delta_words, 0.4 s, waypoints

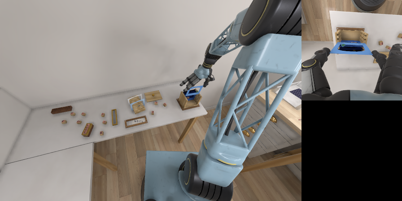R 361 600 630, -6 100 -3, -97 -7 -25, 128, tips 0 -78 176, 30 118 163, 0 73 178, -30 120 161. Camera 825, 0 78 63, 100 0 0

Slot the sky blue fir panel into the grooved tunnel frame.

R left 6 down 9 near 1 tipaway 1 tipright 3 close 3t500501500i500504496m500499500r500501499
